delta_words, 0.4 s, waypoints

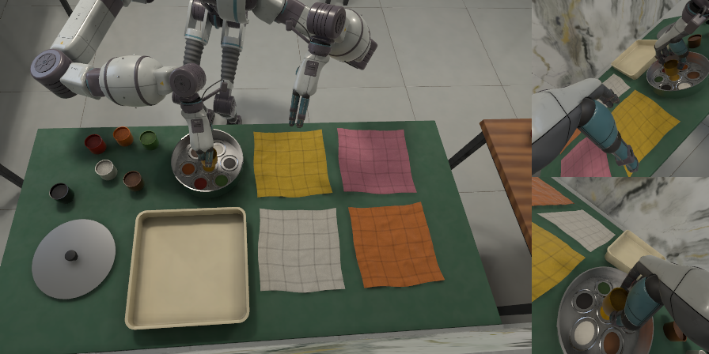R -141 954 528, 1 100 1, 13 0 -99, 31, tips 22 24 153, 22 94 154, 9 56 79. L 149 839 653, 0 100 0, 22 0 98, 119, tips 21 13 152, 30 -130 154, 6 -130 154. Base. Camera 1850, 5 90 42, 100 -5 0

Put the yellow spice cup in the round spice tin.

R down 4 away 1 close 15t501514498i502487498m500500500 L right 0
